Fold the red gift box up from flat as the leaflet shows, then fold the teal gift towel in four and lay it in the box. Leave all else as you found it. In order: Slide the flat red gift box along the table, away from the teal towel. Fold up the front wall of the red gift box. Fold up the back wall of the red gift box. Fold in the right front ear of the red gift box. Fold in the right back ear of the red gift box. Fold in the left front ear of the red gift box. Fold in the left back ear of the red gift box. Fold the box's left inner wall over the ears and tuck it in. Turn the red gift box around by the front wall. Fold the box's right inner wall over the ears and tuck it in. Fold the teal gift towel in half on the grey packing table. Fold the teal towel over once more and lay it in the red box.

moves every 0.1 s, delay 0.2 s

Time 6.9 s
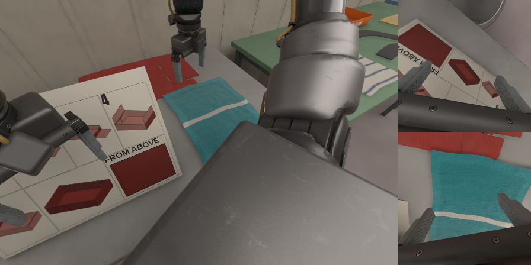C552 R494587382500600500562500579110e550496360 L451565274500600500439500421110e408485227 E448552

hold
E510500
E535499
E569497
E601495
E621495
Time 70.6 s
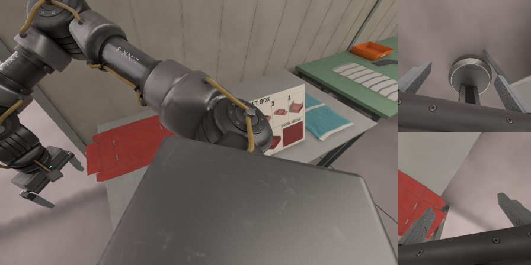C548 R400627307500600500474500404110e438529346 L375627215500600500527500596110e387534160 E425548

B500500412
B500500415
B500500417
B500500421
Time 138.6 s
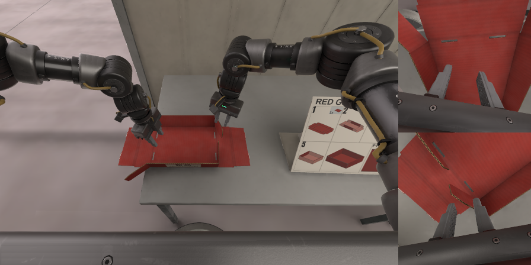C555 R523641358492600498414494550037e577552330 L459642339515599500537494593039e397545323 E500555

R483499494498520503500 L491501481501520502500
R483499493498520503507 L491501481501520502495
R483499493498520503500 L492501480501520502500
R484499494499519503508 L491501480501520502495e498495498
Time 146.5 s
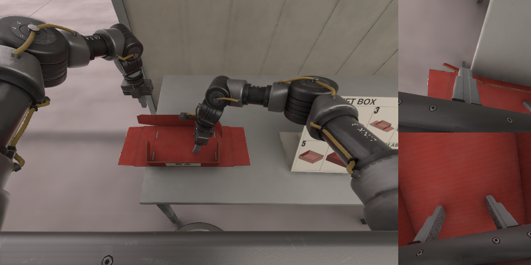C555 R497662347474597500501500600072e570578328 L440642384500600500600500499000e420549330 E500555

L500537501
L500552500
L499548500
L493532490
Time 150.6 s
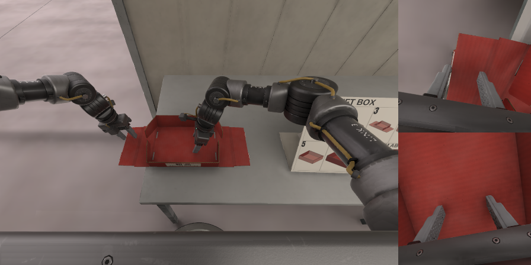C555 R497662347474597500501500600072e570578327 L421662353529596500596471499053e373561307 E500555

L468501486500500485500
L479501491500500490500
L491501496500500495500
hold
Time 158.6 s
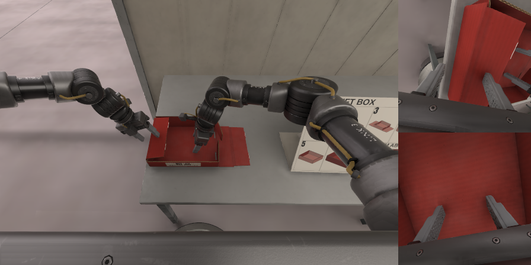C555 R497662347474597500501500600072e570578328 L451649347540592500592460499067e379558313 E500555

L499504501500500507500
L499504501499500508480
L500505501499500507500
L500506501500500507492e514494510
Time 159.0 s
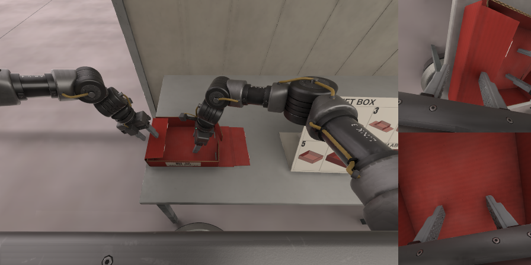C555 R497662347474597500501500600072e570578328 L451649347535594500594465499046e382557315 E500555

L500506501500500507500
L500506501500500506500
hold
L500507501500500503500
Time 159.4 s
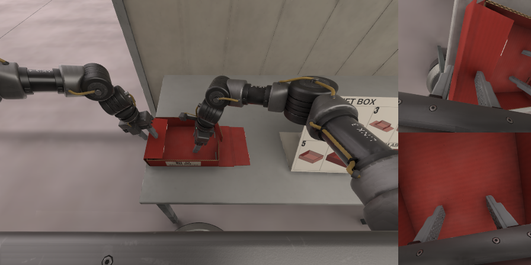C555 R497662347474597500501500600072e570578328 L452649347528596500596472499038e386554318 E500555

hold
hold
L500507501499500501500
hold
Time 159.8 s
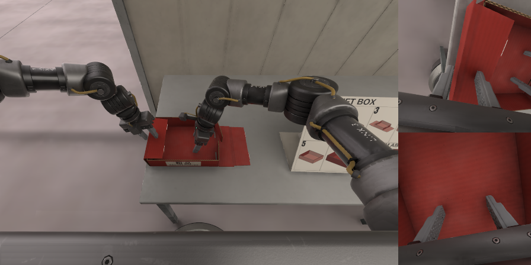C555 R497662347474597500501500600072e570578328 L452649347527596501596473499037e387553318 E500555

hold
hold
L502507501500500502500
L505508500500500503500
L507510500500500505500
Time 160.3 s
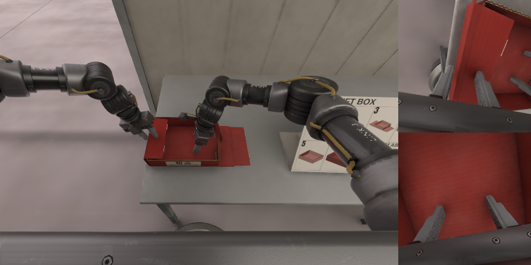C555 R497662347474597500501500600072e570578328 L452649347527596500596473499037e387554318 E500555

L507511500499500506497
L503510501499500506500
L500510501500500506494
L497511501500500507500
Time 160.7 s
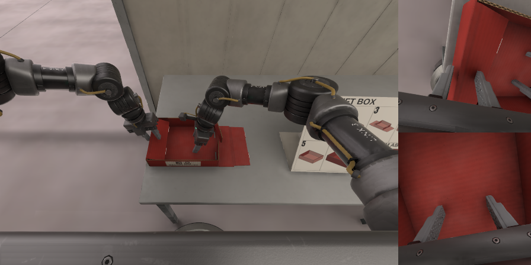C555 R497662347474597500501500600072e570578328 L455651346522598500598478499038e391554320 E500555

L496512501500500509493
L496512501499500509500
L497510501499500508500
L497508501500500505500
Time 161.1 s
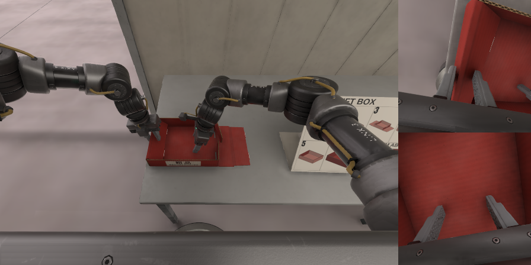C555 R497662347474597500501500600072e570578328 L454653347512599501599488499028e398554324 E500555

L497506501500500503500
hold
hold
L496506501499500502493
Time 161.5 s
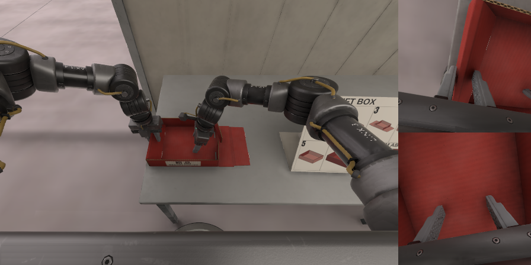C555 R497662347474597500501500600072e570578328 L454654347507600501600493499028e401554325 E500555

L494508501499500504490
L493509501500500506488
L495509500500500506490
L494510500500500505490
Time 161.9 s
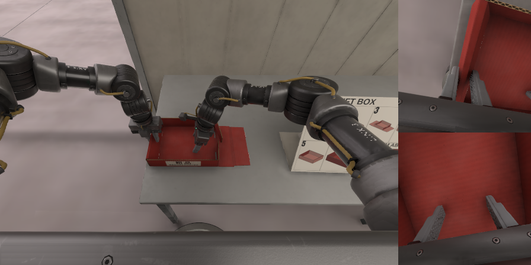C555 R497662347474597500501500600072e570578328 L453655347504600500600496499020e403554326 E500555

L493511500499500503490
L493512500
L493513500
L493515500
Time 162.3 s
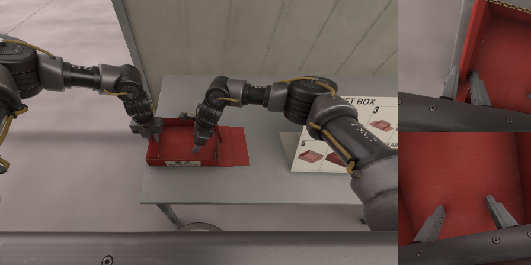C555 R496662347474596500501500600072e569578328 L453655347502600501600498499019e404554327 E500555

L493516500
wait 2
L494512500
L494509500
L494505500
L494502500
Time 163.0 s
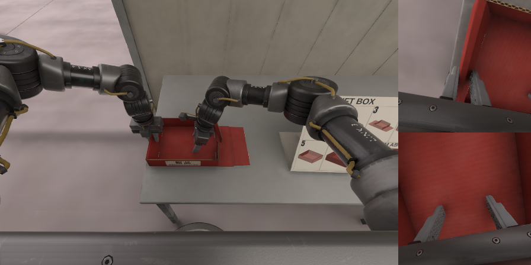C555 R496662347474596500501500600071e569578328 L453655347502600501600498499019e404554327 E500555

L494500500
hold
L494499501
hold
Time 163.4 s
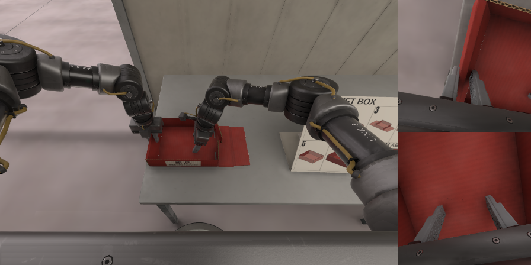C555 R497662346474596500501500600071e570578327 L453654346502600501600498499019e404553326 E500555

hold
hold
R501509499 L498501501
L499502501499500502510
R501510499 L500504501499500502505
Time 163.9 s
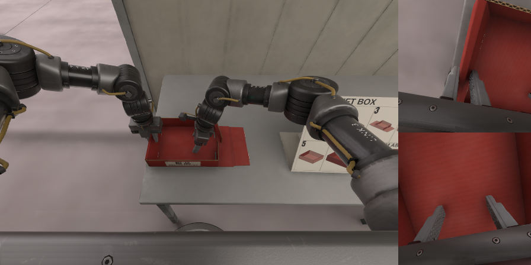C555 R497662346474596500501500600072e570578327 L453654346502600501600498499018e404553326 E500555

R501511499 L501507501500500502510
L501511501
L501514501500500501509
L502516501
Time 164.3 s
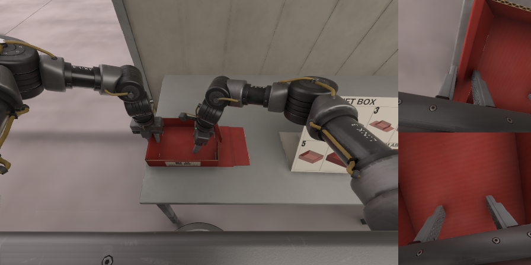C555 R497662347474596500501500600072e570578328 L453656347501600501600499500025e405554327 E500555

L502515501
L502510501
L501507501
hold
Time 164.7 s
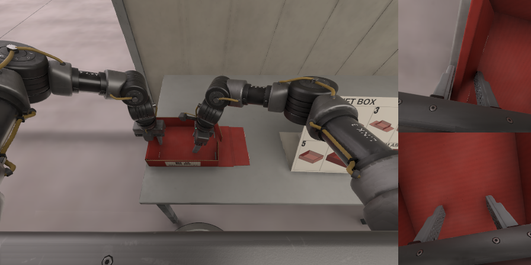C555 R497662347474596500501500600072e570578328 L454660346501600500600499500035e407558327 E500555

hold
hold
L498502502500500501491
L496502501499500501483
L495501501
